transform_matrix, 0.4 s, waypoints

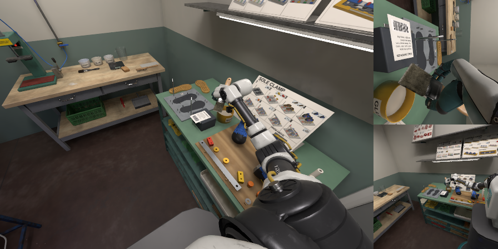R 556 -571 184, 31 -55 -78, 86 51 -1, 45, tips 15 16 124, 24 76 125, 7 76 125, -10 43 56, -22 42 51. Base. Head -30 45. Camera 64 -47 670, 61 -35 -71, -50 -87 0
matrix: -0.403 0.862 0.308 0.556 0.667 0.507 -0.546 -0.571 -0.627 -0.015 -0.779 0.184; gripper: 0.045; thumb: 0.015 0.016 0.124; index: 0.024 0.076 0.125; middle: 0.007 0.076 0.125; ring: -0.010 0.043 0.056; little: -0.022 0.042 0.051
base: 0.000 0.000 0.000
head: -0.524 0.785

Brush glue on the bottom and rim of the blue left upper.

matrix: -0.666 0.625 0.407 0.555 0.585 0.776 -0.234 -0.510 -0.462 0.083 -0.883 0.189; gripper: 0.030; thumb: 0.017 0.047 0.116; index: 0.022 0.060 0.122; middle: 0.006 0.061 0.121; ring: -0.011 0.042 0.057; little: -0.021 0.041 0.051
head: -0.522 0.784
